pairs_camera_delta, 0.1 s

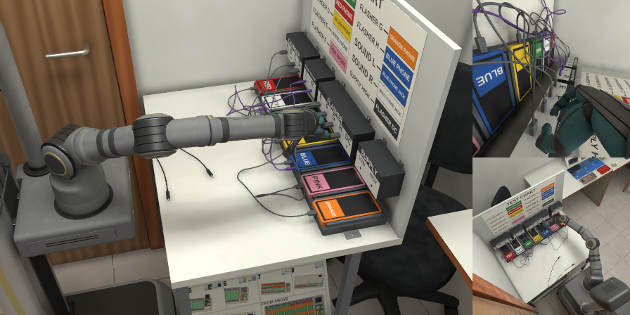R 241 -74 1327, 76 36 55, -19 -69 70, 9, tips 14 24 90, 15 55 91, 5 37 61. Base. Camera 1760, -1 -76 -65

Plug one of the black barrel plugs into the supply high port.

position x=-14 y=-19 z=-1 rotation rx=+7.4 ry=+0.3 rz=+8.1 grip=-2 thumb thumb_x=+0 thumb_y=+1 thumb_z=+0 index index_x=+0 index_y=+0 index_z=+0 middle middle_x=+0 middle_y=+0 middle_z=+1 | base forward=+0 left=+0 turn_left=+0.0
